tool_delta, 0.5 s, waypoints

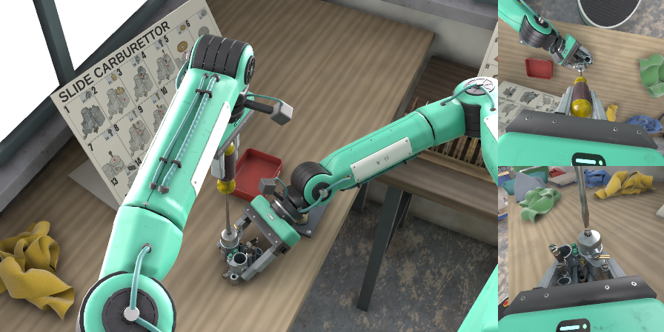R -33 1033 648, -72 47 -51, -58 1 82, 75. L -45 767 664, -2 100 1, -49 0 -87, 31. Base. Camera 1053, -1 76 65, 100 1 0

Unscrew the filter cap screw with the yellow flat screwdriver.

R500500500500500499490 L500500503502500607469 B500500500
